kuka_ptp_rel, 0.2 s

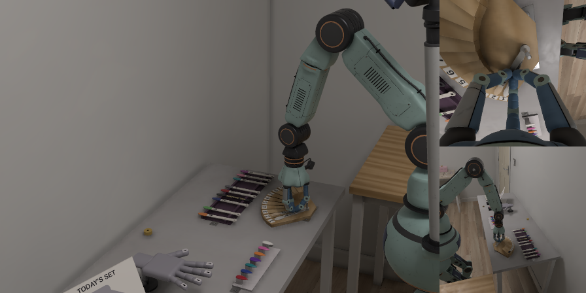R joints 8 34 123 5 17 -149, 376 -54 812, -2 1 -100, -72 70 2, 1, tips 0 -10 147, 6 5 146, -6 5 146. Torso joints 282. Base. Camera -230 1511 1753, 44 -80 -40, -88 -47 -3

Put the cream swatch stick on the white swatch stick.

GRIP(4.8)
SET_thumb({thumb_x 0.0, thumb_y -8.1, thumb_z 2.3})
SET_index({index_x 9.6, index_y 5.0, index_z 3.5})
SET_middle({middle_x -9.8, middle_y 5.9, middle_z 3.9})
